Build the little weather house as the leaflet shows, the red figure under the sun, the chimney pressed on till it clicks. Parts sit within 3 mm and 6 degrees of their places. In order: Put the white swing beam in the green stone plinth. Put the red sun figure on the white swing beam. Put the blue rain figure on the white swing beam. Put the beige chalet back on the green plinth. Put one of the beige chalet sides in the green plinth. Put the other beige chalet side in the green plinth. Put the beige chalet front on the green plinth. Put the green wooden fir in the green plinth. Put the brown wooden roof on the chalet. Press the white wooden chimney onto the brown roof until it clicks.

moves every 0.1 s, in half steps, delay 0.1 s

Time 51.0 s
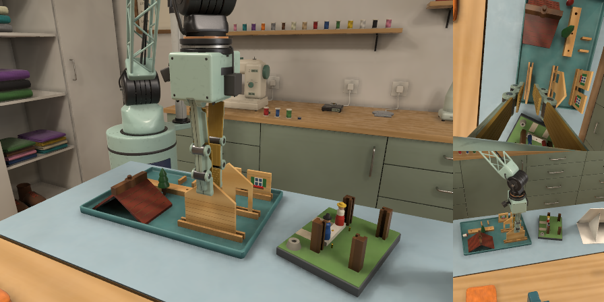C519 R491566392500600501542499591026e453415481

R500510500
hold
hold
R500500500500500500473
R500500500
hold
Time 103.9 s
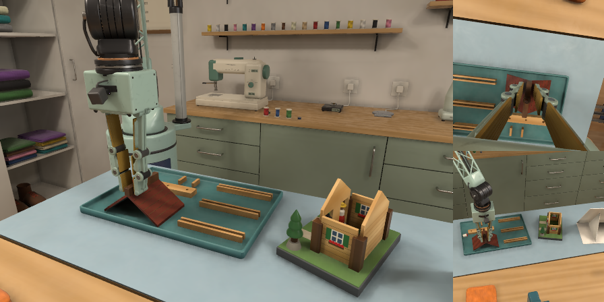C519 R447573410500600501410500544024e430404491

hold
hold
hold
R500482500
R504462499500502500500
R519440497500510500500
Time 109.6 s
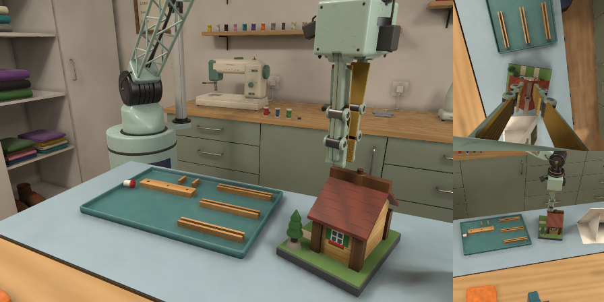C519 R550544383500600501569499573030e483435475

R414500549510490514500
R402520553512490516500
R402528551512490518500
R402532553512492518500
R404532553511490520500
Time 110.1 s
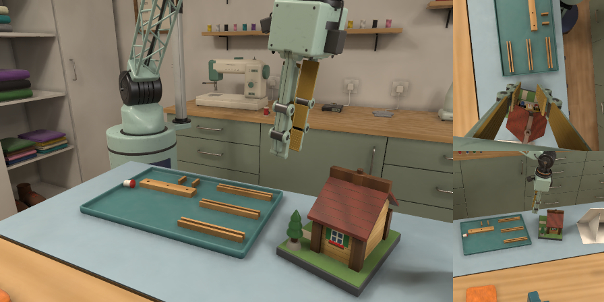C519 R527546396489599508562501578044e475424482

R406532552511490520500
R406532552511490520500
R402534551511492520500
R404532551511490520500
R404532551511490520500
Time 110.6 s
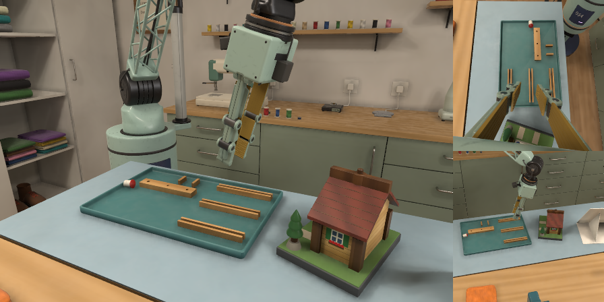C519 R501555410474596514555503584044e468418486

R404532553509490519500
R404534553509490519500
R406532552512490518500
R404532551512492518500
R404532551509492519500
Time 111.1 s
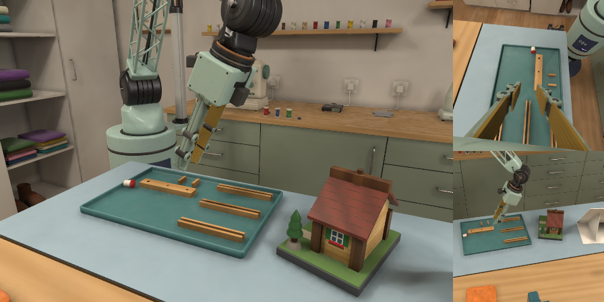C519 R473564425458589519546502589044e463414488

R406532554509490519500
R406532552510490518500
R404532551510490518500
R408532550510490518500
R419528545508492517500
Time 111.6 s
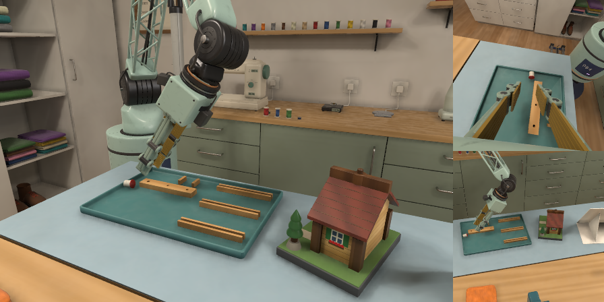C519 R450572438446581521538501593044e460413488

R434522537506494513500
R454514526505494511500
R471510516
R489506507503498505500
R496502501502500502500
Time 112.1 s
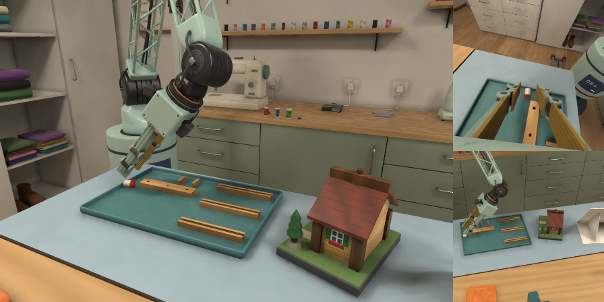C519 R437576446438575521533500594044e459415486

hold
hold
hold
R500512500
R502526500
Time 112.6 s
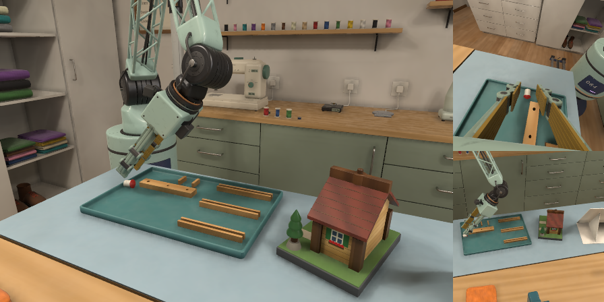C519 R437576445437575522533500594044e459415485

R502536498
R502536498
R500530500
R500520502
R500510500
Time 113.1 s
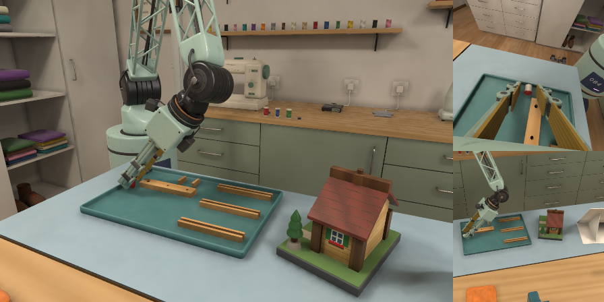C519 R437585445437574522533500594044e462420479

hold
hold
R500500500500500498472
R500500500
R500500500500500500500
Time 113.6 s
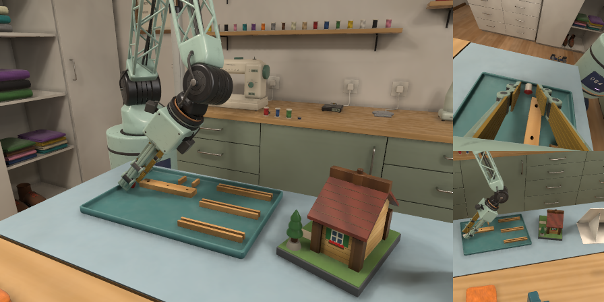C519 R437586445438575522533500594042e462420479

hold
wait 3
R500500500500500500490
hold
hold
hold
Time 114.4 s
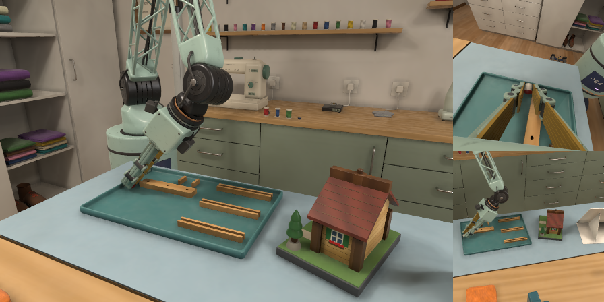C519 R437586445438575522533500594022e462420479

hold
hold
R500480500
R505458497498500498500
R524438487497500492500
R548432472494502485500
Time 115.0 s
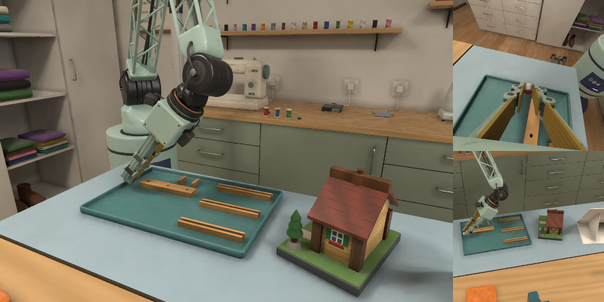C519 R438580445439576521533501594022e461417482

R576440458491502475500
R599454445488502468500
R608460438487502464500
R610460437487502462500
R610458437486502458500
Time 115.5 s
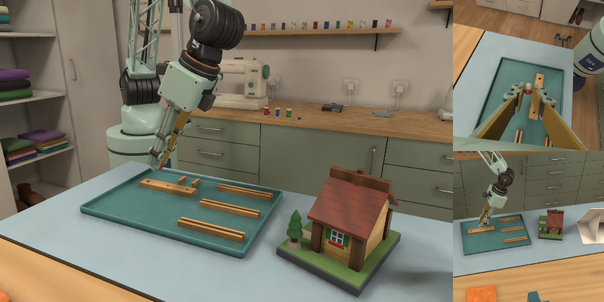C519 R461565432459590514535501594022e456408494

R610460437484502457500
R608458438484502457500
R610458437484502457500
R610458437484502457500
R610458437484502457500
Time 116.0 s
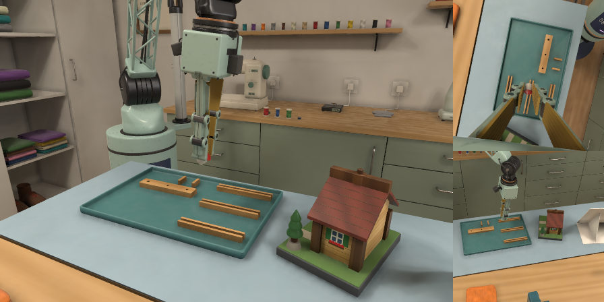C519 R490554415491600502537501593022e452404500

R610456437484502457500
R610458437484502457500
R610458437484502457500
R610458437482502455500
R608462436482502455500
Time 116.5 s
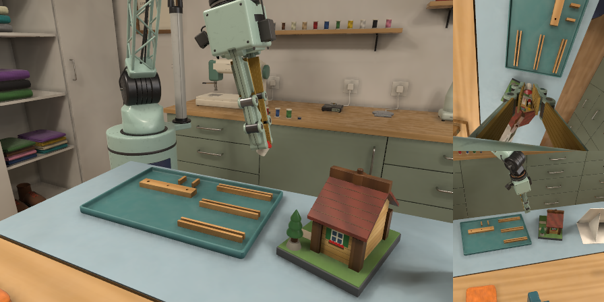C519 R519542398524597489539501592022e451404499

R610468437482502455500
R606480438484502457500
R599492441483502459500
R584506449485502466500
R564524460486502472500
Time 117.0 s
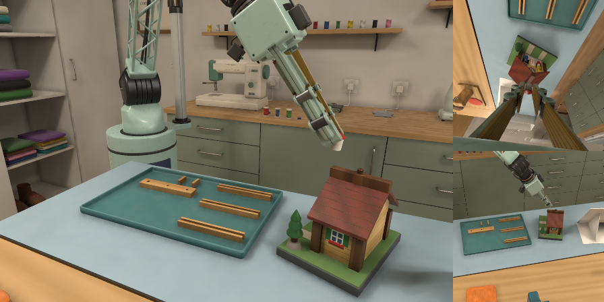C519 R547537382553582477540500592022e454408493

R536530477491502481500
R511528491
R500518500
hold
hold
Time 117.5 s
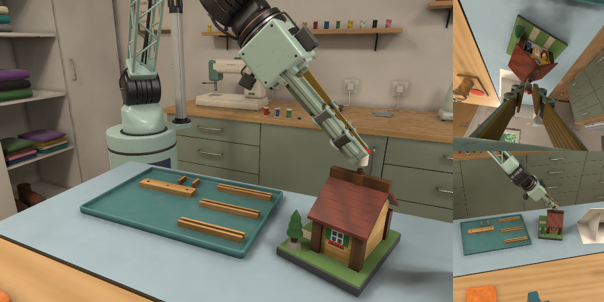C519 R553542378561574473541500591022e457412488

hold
hold
hold
R502506502498500502500
R502512502
R502514502498500502500
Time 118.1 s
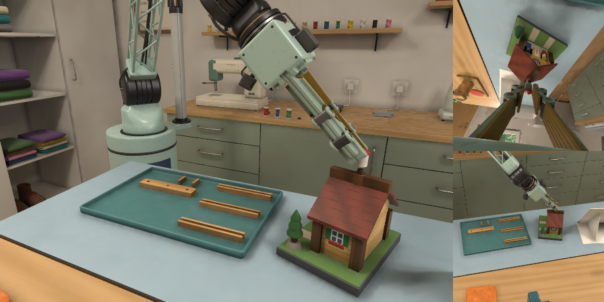C519 R553543378561574473541500591022e457412488

R500512500
R500510500
R500510500
hold
hold
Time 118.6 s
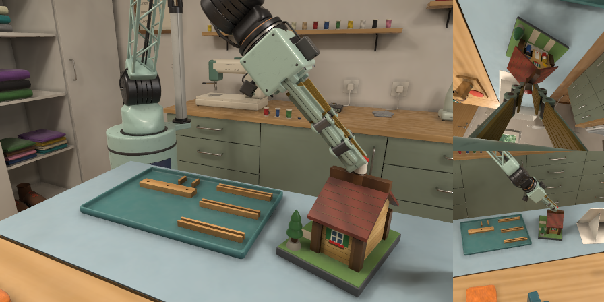C519 R554546379560575472541502591022e458413487

hold
hold
R502504500
R502508500
R500510500
R500514500
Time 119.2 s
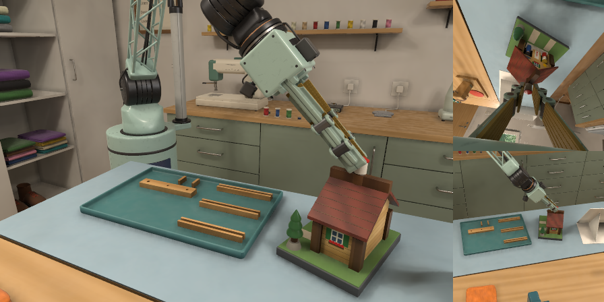C519 R554546379561574471541502591022e458413487

R500516500
R500518500
hold
hold
hold
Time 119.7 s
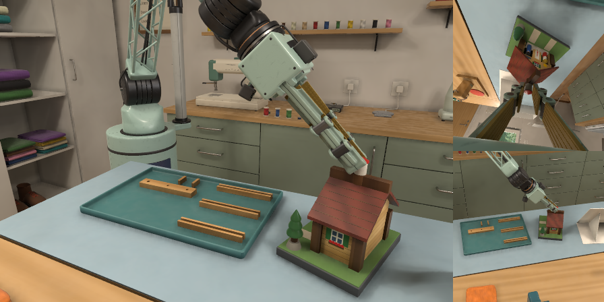C519 R553547379561574471541502591022e458414487

R502512500
R502508500
R502504500
R500502500
hold
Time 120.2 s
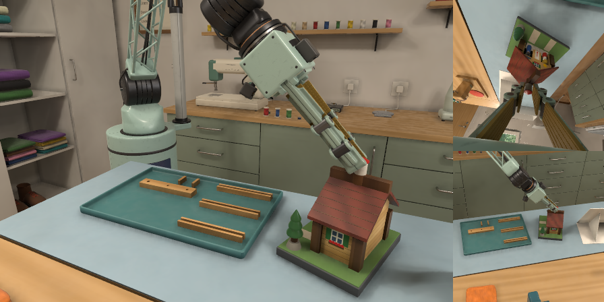C519 R554546379560574472541502591022e458413487

R500502500500500500513
hold
hold
hold
hold
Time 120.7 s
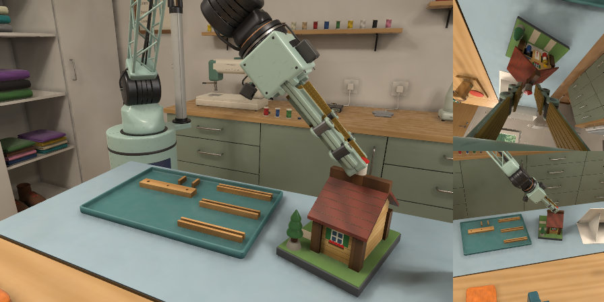C519 R554547379560574472541502591035e458414487

hold
R500482500
R498462502500500500525
R489442507
R479436509
R468436516
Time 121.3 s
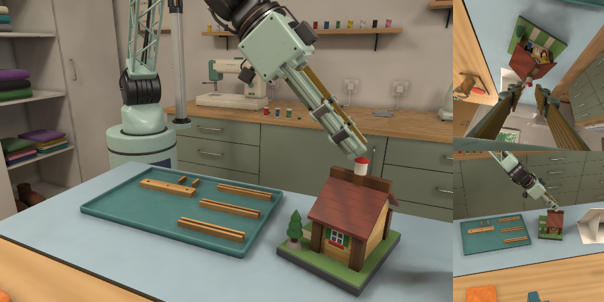C519 R552538379560574471541502591044e456411490

R461446517
R468462514
R481476509
R493492505
hold
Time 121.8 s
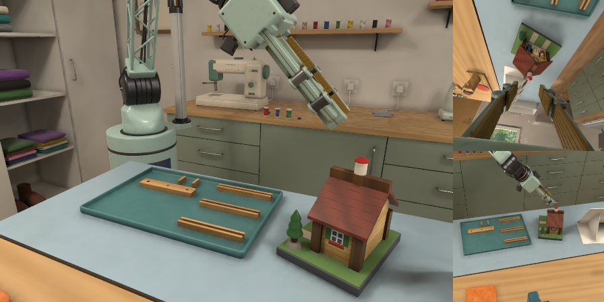C519 R545527383560574471541502591060e449404498

hold
hold
hold
hold
hold
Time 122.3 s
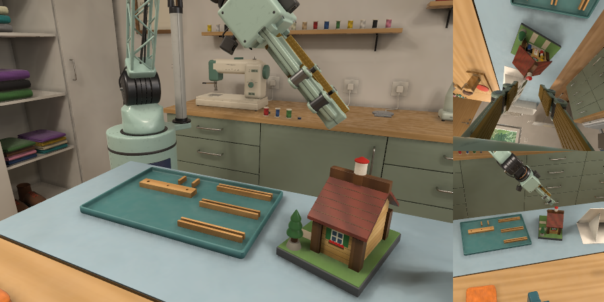C519 R545527383560574472541502591060e449404498

hold
hold
hold
hold
hold
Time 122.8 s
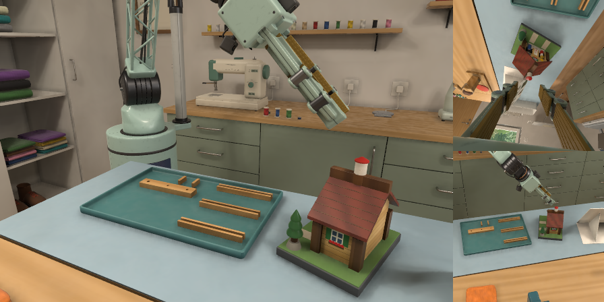C519 R545527383560574472541502591060e449404498

done
